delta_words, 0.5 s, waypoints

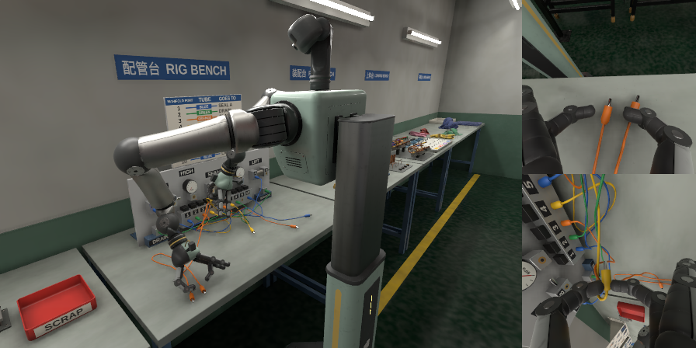R -212 451 1083, -47 88 4, 55 33 -77, 7, tips 0 -16 130, 23 98 134, 0 9 131, -23 104 128. L -205 608 766, 52 74 -44, -73 12 -67, 36, tips 0 28 129, 23 -103 129, 0 -26 131, -23 -103 129. Base. Camera 637, -1 29 96, 100 2 0

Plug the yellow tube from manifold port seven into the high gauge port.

R left 15 away 25 tipaway 27 ccw 30 tipright 4 close 7t500518487i500503498m500474479r500500500 L right 1 tipaway 0 open 1t500501500i500500500m500499500r500500500 B501500500
